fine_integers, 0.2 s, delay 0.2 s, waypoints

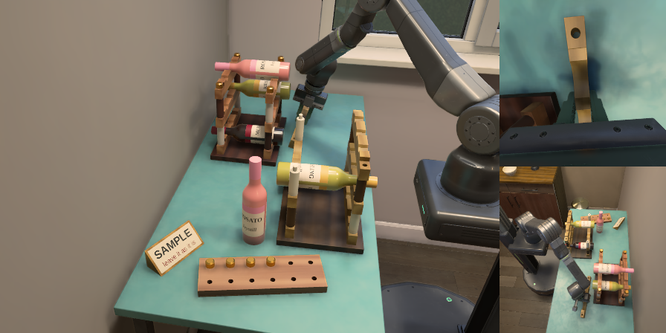R 522 -449 21, 24 -2 -97, -97 8 -24, 21. Base. Camera 452 985 757, 15 -82 -55, -98 -19 1
52229,-44898,2067,-20145,21787,-2731,2135,0,0,0

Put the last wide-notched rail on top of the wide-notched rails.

52112,-44825,4015,-20201,21683,-2640,0,-13,23,0
